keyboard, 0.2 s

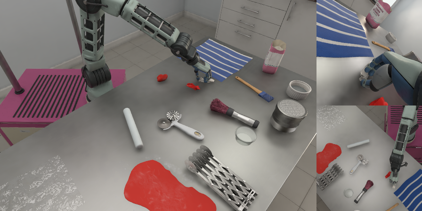R 213 679 874, 4 100 0, 100 -4 -6, 18, tips 12 23 104, 18 55 106, 3 54 105, -10 53 102, -24 56 92. Camera 697, 0 71 71, 100 0 0

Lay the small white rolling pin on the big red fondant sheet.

> thumb 0 1 0
